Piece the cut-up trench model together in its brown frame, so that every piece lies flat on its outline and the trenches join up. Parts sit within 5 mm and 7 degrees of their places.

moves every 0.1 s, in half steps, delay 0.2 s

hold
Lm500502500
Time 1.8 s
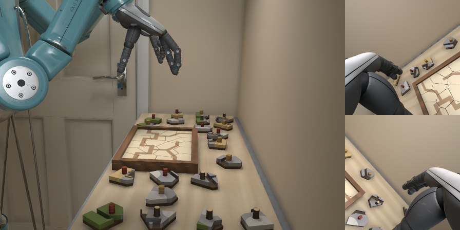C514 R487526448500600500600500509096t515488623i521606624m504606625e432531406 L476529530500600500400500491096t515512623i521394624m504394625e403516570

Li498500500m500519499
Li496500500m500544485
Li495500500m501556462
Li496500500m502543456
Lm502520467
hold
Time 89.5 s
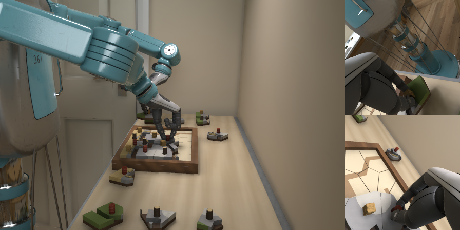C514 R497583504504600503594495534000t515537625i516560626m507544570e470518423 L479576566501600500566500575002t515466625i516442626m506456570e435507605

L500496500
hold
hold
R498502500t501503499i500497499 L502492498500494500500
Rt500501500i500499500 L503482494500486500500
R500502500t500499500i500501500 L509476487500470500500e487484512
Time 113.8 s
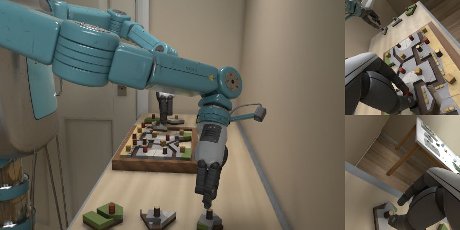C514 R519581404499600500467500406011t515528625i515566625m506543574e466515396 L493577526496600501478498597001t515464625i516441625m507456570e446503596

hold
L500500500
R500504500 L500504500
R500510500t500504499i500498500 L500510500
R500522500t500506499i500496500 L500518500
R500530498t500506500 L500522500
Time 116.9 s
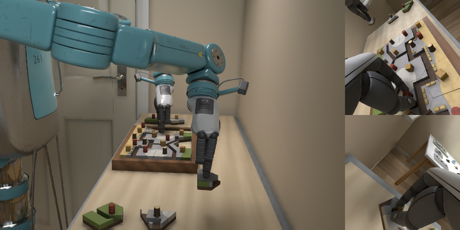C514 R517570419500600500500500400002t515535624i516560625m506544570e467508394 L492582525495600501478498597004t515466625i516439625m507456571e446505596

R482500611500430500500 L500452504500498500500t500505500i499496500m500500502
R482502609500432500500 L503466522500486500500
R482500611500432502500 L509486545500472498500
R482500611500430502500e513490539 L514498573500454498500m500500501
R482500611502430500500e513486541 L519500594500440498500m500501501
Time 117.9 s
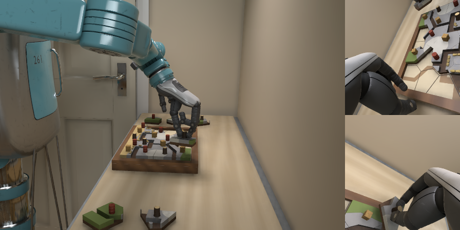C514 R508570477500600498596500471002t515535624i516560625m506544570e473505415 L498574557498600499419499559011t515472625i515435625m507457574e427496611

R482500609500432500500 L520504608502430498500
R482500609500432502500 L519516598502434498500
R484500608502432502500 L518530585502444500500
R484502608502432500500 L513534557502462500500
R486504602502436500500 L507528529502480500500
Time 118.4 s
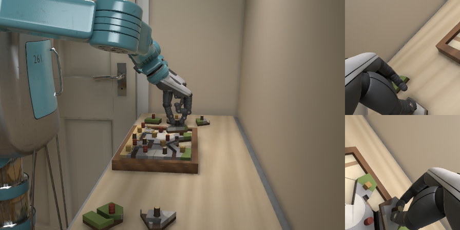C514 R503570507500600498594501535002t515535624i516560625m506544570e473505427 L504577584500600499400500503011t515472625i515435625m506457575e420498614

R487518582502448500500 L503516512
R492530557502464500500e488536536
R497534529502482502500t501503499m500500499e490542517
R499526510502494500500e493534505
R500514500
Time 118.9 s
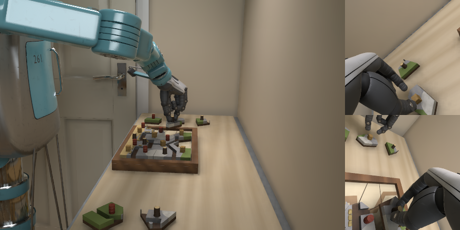C514 R501576526501600499572500569001t515535624i516560625m506544570e471511439 L505581588500600500400500494011t515472625i515435625m506457575e421500614

R500504498500500500500
R502502498
hold
hold
R500504500 L500504500
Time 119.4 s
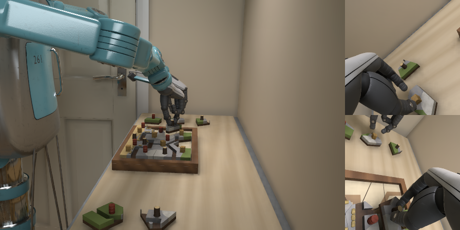C514 R501578526501600499571500570002t515535624i516560625m506544570e471514439 L505581588500600500400500494011t515472625i515435625m506457575e421500614

R500508500e496518498 L500510500500498500500t500495500i500503500
R500518500502498498500e494528497 L500522500t500493500i500505500
R500524498e492528497 L500530500i501505500
R500522498e492526497 L500528500t500494500i501506500
R500516498500500498500e494522497 L500522500t500494500i501506500
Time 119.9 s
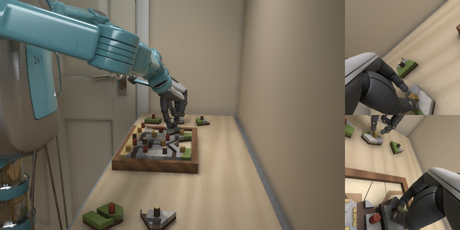C514 R501581526502600500571499570002t515535624i516560625m506544570e469518438 L505585588500600500400500493004t515466625i515438626m506457575e422502613

R500508496 Lt500497500i500502500
R497502494 L500506502t500496498i500503498m500500498
R497500492 Li500503498m500500497
R497502492 L500502500
L500500500m500500497
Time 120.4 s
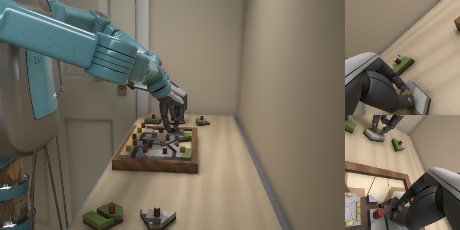C514 R500583525503600500571498571002t515535624i516560625m506544570e469521437 L505588588500600500400500493001t515464625i516441625m506456573e423503613

L500496500
L500480500e496488502
L500462500e493480505
L500446500e487476508
L498444500e485478508
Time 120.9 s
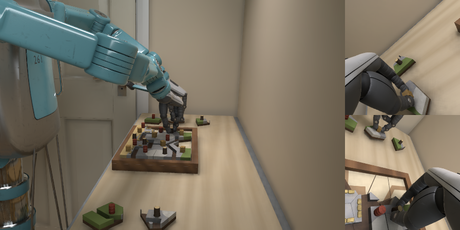C514 R500583524502600500571499570001t515535624i516560625m506544570e469521436 L505584588500600500400500493001t515464624i516441625m506456571e422501613

L500456500
L500474500
hold
hold
hold
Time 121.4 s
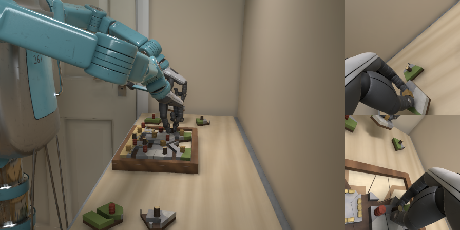C514 R500583524502600500571499570001t515535624i516560625m506544570e469521436 L505575588500600500400500493001t515464624i516441625m506456571e419497615

R500502500t500501500i500499500 L500490496500504498500
Rt500501500i500500501 L499482490500512498500
Rt500499500i500501500 L499476478500530500500
Rt500498500i500502500 L496478466500548500500
R500494500t500497500i500503499 L495486456500560500500
R500480498t500496500i499504500 L495496452500566500500
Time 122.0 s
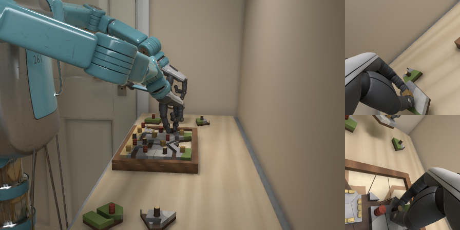C514 R500583524503600500571498570002t515535624i516560626m506544570e469521436 L504571585500600500400500509001t515464624i516441625m506456571e418496615

R500460498t500496500m500500501 L494500450500568500500
R498450496502498500500t500496500m500500502 L494500448500570500500
R496462484500488500500i500502500 L494500448500570500500
R492484465500476500500m500500502 L494500448498570500500
R487496435500460500500m500500502 L494500448498570500500
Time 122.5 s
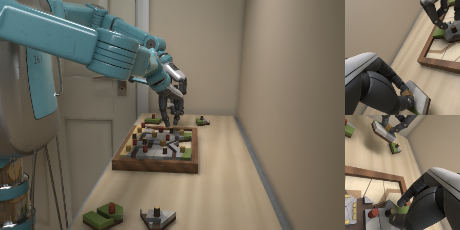C514 R500575523503600500570498572009t515529624i515564626m506544571e471517433 L503570572501600500423500564001t515464624i516441625m506456571e424497613

R482500410500446500500m500500502 L494500448500570500500e549510472
R478502396498436502500m500500502 L494500448500570500500e554508466
R476502392498434502500 L494498448500570500500e556510461
R476500394500434502500 L494500450500570500500e557512455
R476500394500432502500 L494502450500570500500e561512449
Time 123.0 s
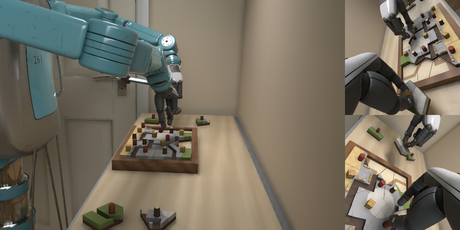C514 R495574502503600500532499595011t515529624i515566625m506544574e470512407 L501570558500600499477501597001t515464624i516441625m506456571e437501605

R478498392498432502500 L494500450500568500500e558508445
R476500392498432502500 L494500450500568500500
R474500394500432502500 L494500450500566500500
R474502392498432502500 L495508454502562500500
R476502392498432502500 L496522466502548500500
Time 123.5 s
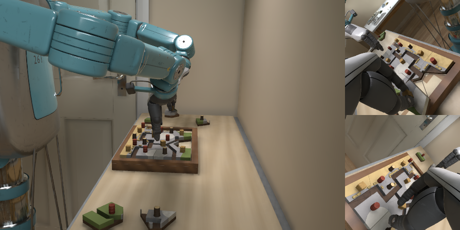C514 R489574474502600501472499596011t515529624i515566625m506544574e463512389 L499570545499600499540501592001t515464624i516441625m506456571e452503590

R476500392498432502500e485492472 L497534478500532500500
R476500392498432502500e487490475 L499532490500516500500
R476500392496432500500e485486474 L500522496
R475502390496432500500e485488476 L500512500
R475502390498432500500e483488474 L500504500
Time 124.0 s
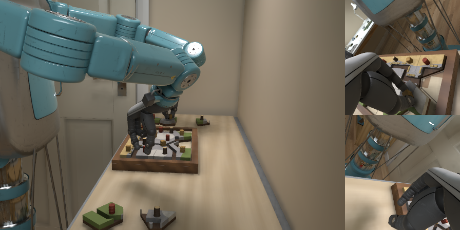C514 R482574446500600502422499562011t515529624i515566625m506544574e458511380 L499576538499600499567501574001t515464624i516441625m506456571e457508580

R476502392498432500500e481488472
R476504394496432500500e479490472
R478516400496436500500e477494472
R480530412496444500500e477500476
R487534439498462500500e484504486
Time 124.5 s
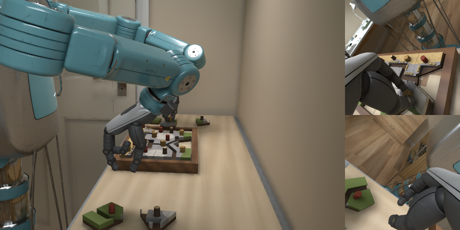C514 R475575418500600501400500506011t515529624i515566625m506544574e452508372 L499577538499600500567501574001t515464624i516441625m506456571e457508580

R492530467498480500500
R497516488498492500500
R500506498 Lt501497499m500500499
hold
R500500500
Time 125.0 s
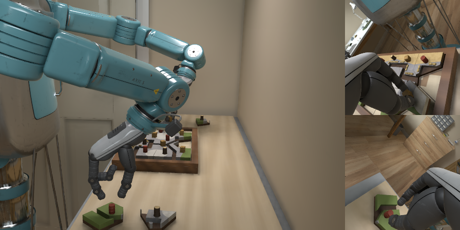C514 R473581406500600500402500481011t515529624i515566625m506544574e450509370 L499577538499600500567501574001t515464624i516441625m506456571e457508580

hold
R500506500 L500506500
R500514500t500502500i500497500 L500510500
R500524500t500505500i500495500 L500512500
R500530500i500495500 L500512498498500502500
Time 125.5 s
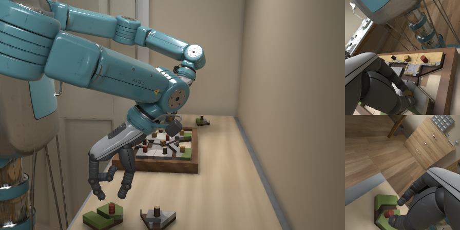C514 R473582406500600500402500481011t515529624i515566625m506544574e450510370 L499578538499600500567501574001t515464624i516441625m506456570e457509580

R500526498t500504500i501495500 L500508496
R500516498t500504500i501495500 L499504494500500500500
Rt500504500i501495500
Rt500499500i500499500
Rt500502499i500497499m500500499 L498506500
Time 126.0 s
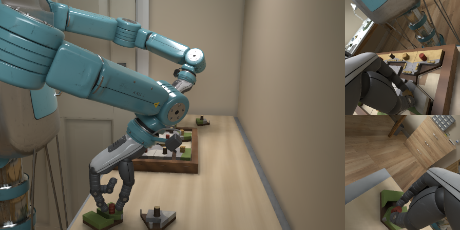C514 R473588406500600500402500481002t515534624i516559626m506544574e450512371 L498580537499600499567502574001t515464624i516441625m506456570e458510579

R500498500m500500497 L500512500
R500486500t500505499i500495499 L500514500
R500470500m500500497 L500512500
R500452500m500500498
R500440500m500500498 L500502500
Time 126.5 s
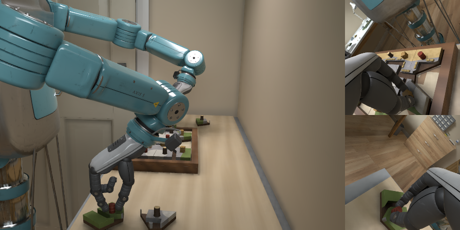C514 R473586406500600500402500481002t515534624i516558626m506544572e450511371 L498582537498600499567502574001t515464624i516441625m506456570e457511578

R500450500
R500470500
R500486500
hold
hold
